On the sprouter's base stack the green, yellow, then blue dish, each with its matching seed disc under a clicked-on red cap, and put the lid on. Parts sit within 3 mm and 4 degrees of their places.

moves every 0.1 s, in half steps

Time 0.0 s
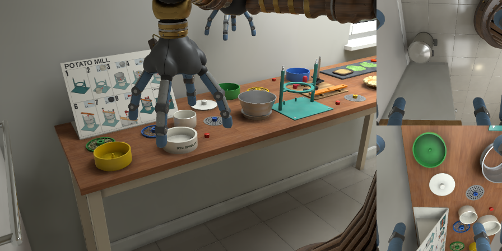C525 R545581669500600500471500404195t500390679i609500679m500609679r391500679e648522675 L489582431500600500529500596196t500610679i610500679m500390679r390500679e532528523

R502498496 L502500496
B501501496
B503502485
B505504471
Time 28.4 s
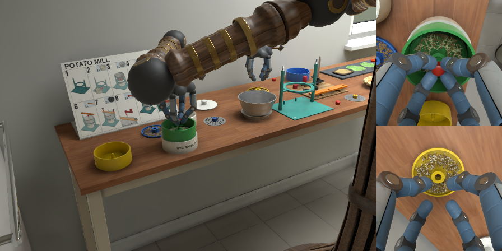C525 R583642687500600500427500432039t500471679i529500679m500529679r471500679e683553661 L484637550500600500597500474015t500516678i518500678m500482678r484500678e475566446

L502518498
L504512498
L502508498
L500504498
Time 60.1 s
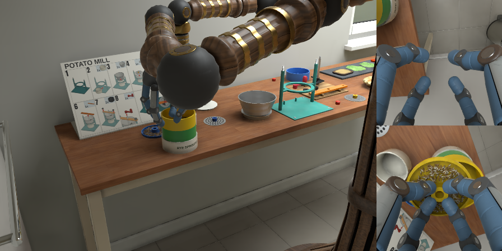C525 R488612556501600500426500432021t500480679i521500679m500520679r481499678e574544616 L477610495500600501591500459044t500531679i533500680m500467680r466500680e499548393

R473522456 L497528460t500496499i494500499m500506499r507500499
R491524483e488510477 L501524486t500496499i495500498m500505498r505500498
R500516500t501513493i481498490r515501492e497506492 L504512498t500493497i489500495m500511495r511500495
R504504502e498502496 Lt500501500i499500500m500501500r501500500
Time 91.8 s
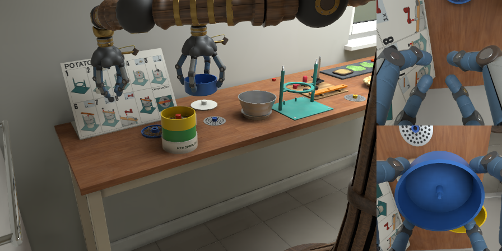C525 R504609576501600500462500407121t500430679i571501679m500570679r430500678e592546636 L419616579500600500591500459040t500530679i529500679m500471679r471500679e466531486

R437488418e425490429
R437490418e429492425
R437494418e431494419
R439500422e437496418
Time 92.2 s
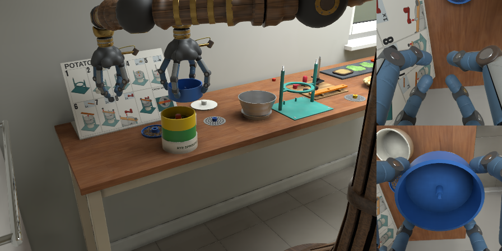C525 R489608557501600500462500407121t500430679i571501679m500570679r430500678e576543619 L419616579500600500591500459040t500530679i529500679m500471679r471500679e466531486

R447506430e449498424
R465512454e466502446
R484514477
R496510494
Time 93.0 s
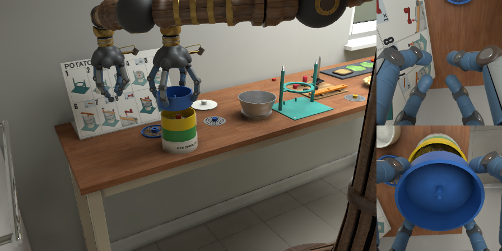C525 R482611548500600500462500407121t500430679i571501679m500570679r430500678e568544607 L419616579500600500591500459040t500530679i529500679m500471679r471500679e466531486

hold
R506498502 L506496500
R508498503 L508496503
hold
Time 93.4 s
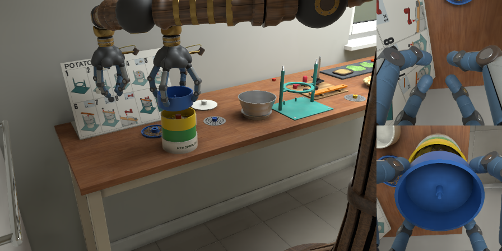C525 R482611548500600500462500407121t500430679i571501679m500570679r430500678e568544608 L420616580500600500591500459040t500530679i529500679m500471679r471500679e466531486

R504498500
hold
hold
R508508505
R512518507
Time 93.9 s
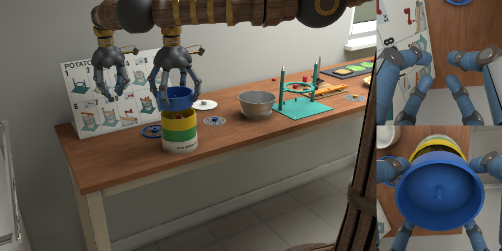C525 R482612549500600500462500407121t500430679i571501679m500570679r430500678e569544608 L420616580500600500591500459040t500530679i529500679m500471679r471500679e466531486

R512530507
R510534507
R506526502
R504516500
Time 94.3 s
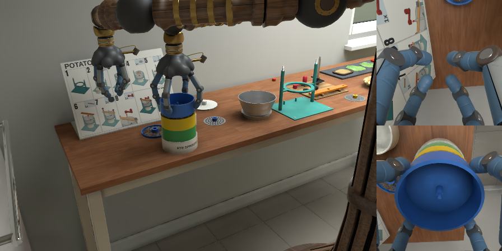C525 R484619550500600500462500407121t500430679i571501679m500570679r430500678e570549609 L420616580500600500591500459040t500530679i529500679m500471679r471500679e466531486

R502512500
R502508500t499510499i484502498m498480497r521503496
R504502500
Rt499510499r519503497
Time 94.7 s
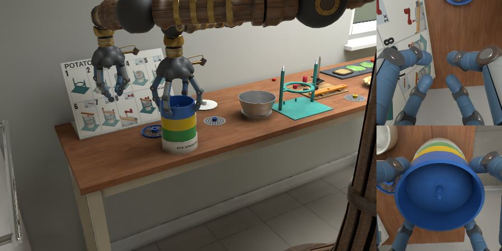C525 R483621550500600500462500407121t500430679i571501679m500571679r430501678e570550609 L420616580500600500591500459040t500530679i529500679m500471679r471500679e466531486

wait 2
Rt500505499i492501499m499490499r510501499
R504500498t500501500i500500501m500500501r501500500
Rt500499500i501500500m500501500r499500500
R504496500t500498500i501500500m500501500r499500500
R504486500t500498500i502500500m500501500r498500500
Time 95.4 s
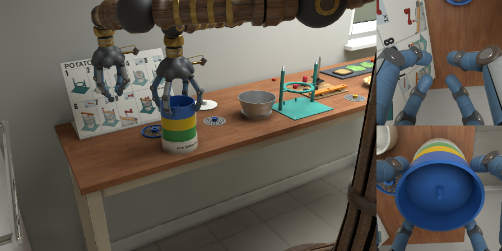C525 R483621550500600500462500407125t500428679i573501679m500573679r428500678e570550609 L420616580500600500591500459040t500530679i529500679m500471679r471500679e466531486

R504470500t500497500i503500500m500502500r498500500e494480498
R506448502t500493500i508500500m500508500r491500500e494468502
R511434511t500503501i498499500m500497500r503500501e497466508
R530448534t500511501i490499500m500490500r511500501
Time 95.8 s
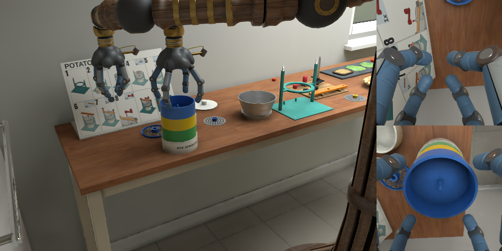C525 R484611551500600500462500407134t500424679i578501679m500577679r424500678e570544611 L420616580500600500591500459040t500530679i529500679m500471679r471500679e466531486

R550472562t500512500 L506498500
R561490580t500511500i489500500m500488500r512500500 L516502501
R564496587500498498500t500512500i488500500m500488500r512500500e561506572 L530508502
R566502587500498498500t500512500i488500500m500488500r512500500e565504571 L552518500
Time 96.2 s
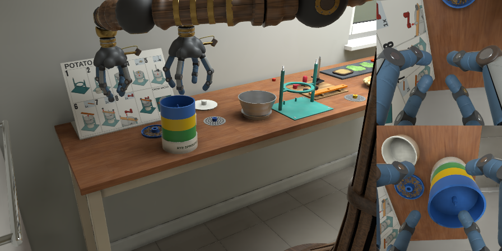C525 R496607567499600500463500407102t500440679i563500679m500561679r440500679e582544627 L423617580500600500591500459040t500530679i529500679m500471679r471500679e466531485

R566506585t500513500i487500500m500487500r513500500e566506565 L572526499
R566508585500498498500t500513499i487500499m500487499r513500499 L586532500
R566508587t500513500i487500500m500487500r513500500 L590536500e501522492
R566510587t500513500i487500500m500488500r513500500 L592542502e502522498
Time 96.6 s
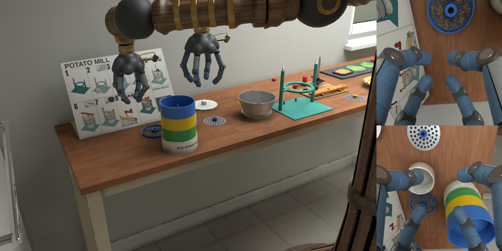C525 R510609587499600500464500407070t500457679i548500679m500546679r455500679e599546642 L440625580499600500591501459040t500530679i529500679m500470679r471500679e465534480

R564510587t500512500i487500500m500488500r512500500 L588548504e502526504
R561510580t500512500i486500500m500487500r513500500 L574556501e503536508
R555508572500498498500t500506500i487500500m500488500r506500500 L554558500e505540510
R539504551t500504500i493500500m500494500r506500500 L530544500e505530512
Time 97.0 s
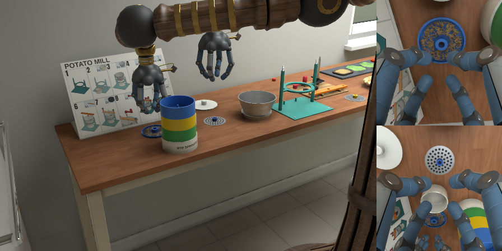C525 R523611605499600500465500406041t500471679i532500680m500531679r469500679e617548652 L456637581499600500591501459040t500530679i529500679m500470679r471500679e466540479

R526506530t500502499i497500498m500498499r503500499 L514532499e503522512
R513502513t500506498i494500497m500494497r508500497 L504514498
Rt500501500i499500500m500498500r502500500
Ri500500501
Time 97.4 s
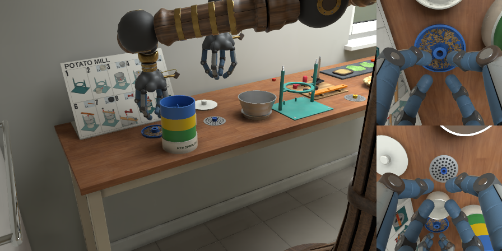C525 R526612609500600500465500406031t500475678i526500678m500526678r475500678e620548654 L457642581500600500591500459040t500530679i529500679m500470679r471500679e466543480

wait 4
L504498500
hold
hold
hold
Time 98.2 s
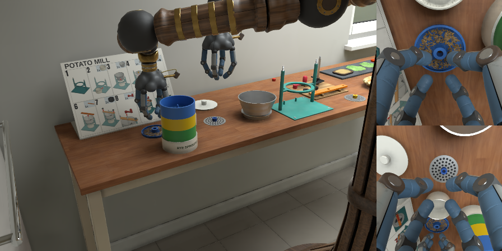C525 R526612609500600500465500406034t500473679i527500679m500527679r473500679e620548654 L458641581500600500591500459040t500530679i529500679m500471679r471500679e466543480

L504508500
L504520498
L502538498
L502550498
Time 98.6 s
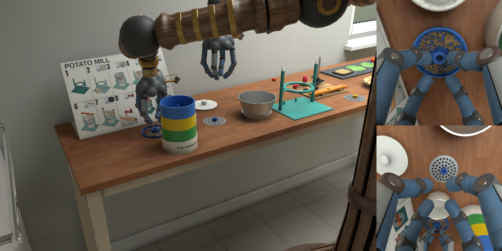C525 R526612609500600500465500406034t500473679i527500679m500527679r473500679e620548654 L458648580500600500591500459040t500530679i529500679m500470679r471500679e467546480

L502548498e507530515
L504540498t500497500i496500500m500504500r503500500e507524515
R504498500 L504526500t500495500i494500500m500506500r505500500e505516512
L502514500t500495500i494500500r505500500
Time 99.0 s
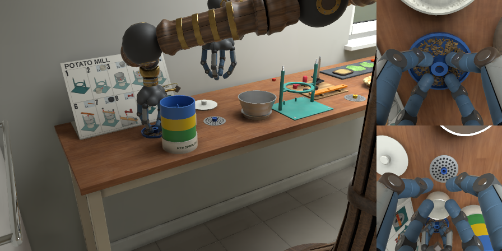C525 R526612609500600500465500406034t500473679i527500679m500527679r473500679e620548654 L458656581500600500591500459032t500526679i525500680m500474679r474500679e468551482

Lt500495500i493500500m500506500r506500500
Lt500495500i494500500m500506500r506500500
Lt500495500i493500500m500506500r506500500
Lt500499500i493500499m500507499r501500499
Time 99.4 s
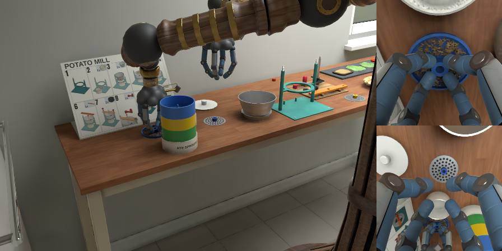C525 R526612609500600500465500406034t500473679i527500679m500527679r473500679e620548654 L458656581500600500591500459023t500522680i520500681m500479680r478500680e468551482

Lt500496498i493499497m500506497r507500497
Lt500492495i487499492m500512492r514500492
Lt500487493i482499489m500518489r520500489
Li482499489m500518489r520500489
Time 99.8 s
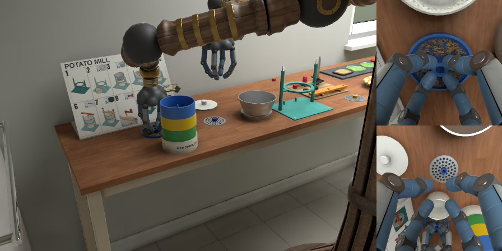C525 R526612609500600500465500406034t500473679i527500679m500527679r473500679e620548654 L458656581500600500591500459021t500521679i519501679m500481679r479500679e468551482

hold
Lr519501490
R504498502 L504498498
R511500511 L504488498
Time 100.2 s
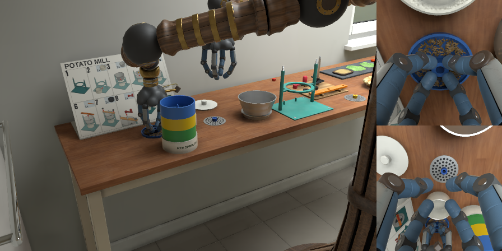C525 R526612610500600500465500406034t500473679i527500679m500527679r473500679e620548654 L458656580500600500591500459020t500521679i518500679m500481679r479500679e468551482

R520502523 L504470498
R535506543 L506440500
R550508562e561504522 L510414503e494458502
R561510576e573502523 L518400507e492446503
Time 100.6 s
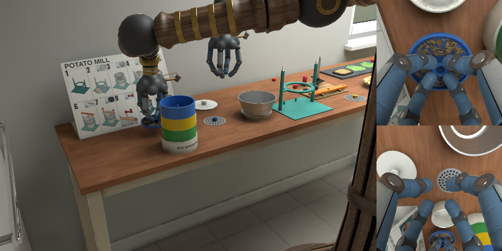C525 R534614621500600500465500406034t500473679i527500679m500527679r473500679e630549658 L459642581500600500591500459020t500521679i518500679m499481679r479500679e467545480

R564512583e579504521 L527396510e493446508
R564514583e575506517 L535400510e497450510
R563514582e573504513 L541402513e497452514
R561514580e570506509 L549406511e497454516
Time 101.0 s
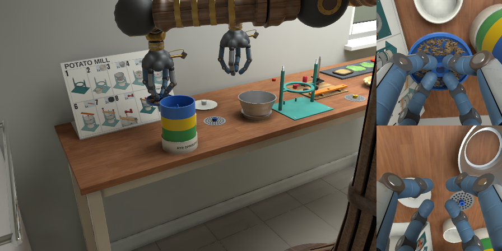C525 R548618640500600500465500406034t500473679i527500679m500527679r473500679e649550662 L467620584499600500591501459020t500521679i518500679m499481679r479500679e465532480

R563512580e568504507 L558410506e501456514
R563512582e566502505 L565416492i483501490m501516491r520499489e500458504
R563514582e562500502 L566424476e501460492
R563514580e558500500 L552440445e499468462
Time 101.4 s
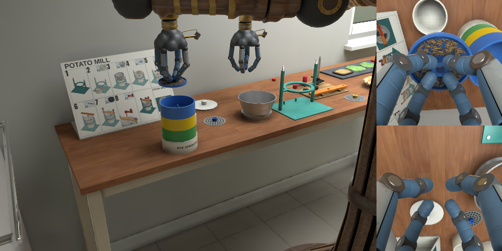C525 R562621659500600499465499406034t500473679i527500679m500527679r473500679e665551663 L480602581499600500591501459020t500521679i518501679m500481679r479500679e465521478

R561512580e554502498 L534458418e499478434
R561512580e550502495 L515478399e504488416
R561514580e546502495 L499496394e504498406
R559514580e540500495 L497518402e508512412
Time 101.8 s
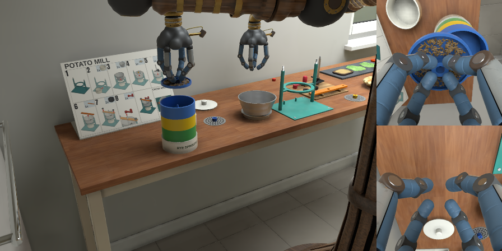C525 R576624677500600499465499406034t500473679i527500679m500527679r473500679e678551662 L483599559499600501591501459020t500521679i518501679m500481679r479500679e466517459

R559516580e536500494 L500534418e509520430
R561516582e532502494 L503536452e505520462
R563516582e528504494 L503528482
R563518582e526502494 L504516496
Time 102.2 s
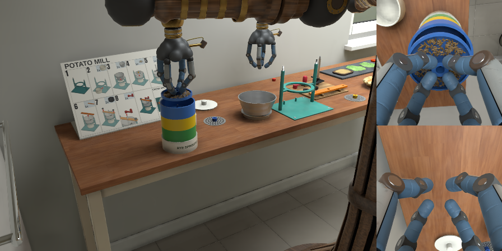C525 R589628696500600499465499406034t500473679i527500679m500527679r473500679e687551661 L484606550500600500591500459020t500521679i518501679m500481679r479500679e467521448

R563520582e518502495
R561518580e514502495
R561520578e506500498 L500498496
R559522576
